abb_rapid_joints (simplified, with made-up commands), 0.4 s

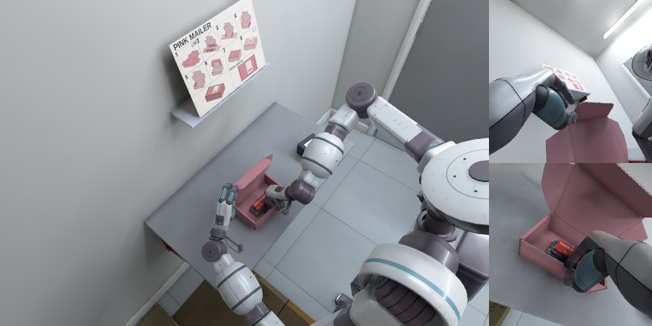R joints 99 27 -118 118 35 -74 111, 572 19 909, -1 1 -100, 100 -4 -1, 16, tips 21 38 153, 30 75 155, 5 74 154. L joints 26 32 -13 93 -31 49 89, 682 157 1092, 38 -90 -19, -20 12 -97, 19, tips 21 -39 152, 30 -80 154, 6 -78 154. Torso joints 549. Base. Camera 167 590 2212, 42 -41 -81, -75 -66 -5
T_ROB_R: MoveAbsJ [98.8,26.8,-118.4,118.0,34.9,-74.4,111.4], v10, fine, tool0;
T_ROB_R: g_MoveTo 15.8;
T_ROB_R: Set_thumb [21.5,38.3,153.0];
T_ROB_R: Set_index [30.5,74.6,154.8];
T_ROB_R: Set_middle [4.7,74.4,154.4];
T_ROB_L: MoveAbsJ [26.2,31.5,-12.9,92.6,-30.5,49.1,89.4], v10, fine, tool0;
T_ROB_L: g_MoveTo 19.3;
T_ROB_L: Set_thumb [21.0,-39.3,152.3];
T_ROB_L: Set_index [29.5,-79.6,154.1];
T_ROB_L: Set_middle [5.6,-78.3,154.0];
Set_torso [548.9];
Set_base [0.0,0.0,0.0];

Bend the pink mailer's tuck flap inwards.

T_ROB_R: MoveAbsJ [99.5,27.0,-118.0,118.5,35.7,-74.8,111.1], v30, fine, tool0;
T_ROB_R: g_MoveTo 21.8;
T_ROB_R: Set_thumb [21.5,37.1,153.0];
T_ROB_R: Set_index [30.0,79.1,154.9];
T_ROB_R: Set_middle [5.5,79.7,154.2];
T_ROB_L: MoveAbsJ [21.0,45.5,-19.2,107.6,-27.4,13.8,118.1], v150, fine, tool0;
T_ROB_L: g_MoveTo 27.5;
T_ROB_L: Set_thumb [21.0,-34.0,153.3];
T_ROB_L: Set_index [29.5,-82.1,154.8];
T_ROB_L: Set_middle [5.6,-82.5,155.0];
Set_base [0.1,0.0,0.0];
